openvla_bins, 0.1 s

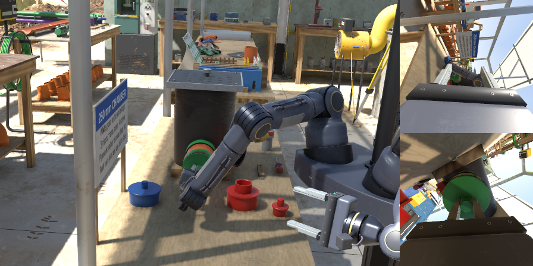R -5 134 1714, 7 -30 95, -92 -39 -6, 26. L 215 165 1056, -78 -22 58, 15 -97 -17, 69. Base. Camera 1420, 4 -95 -30

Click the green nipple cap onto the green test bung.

128 129 125 128 128 128 0 128 128 128 128 128 128 161 128 128 128
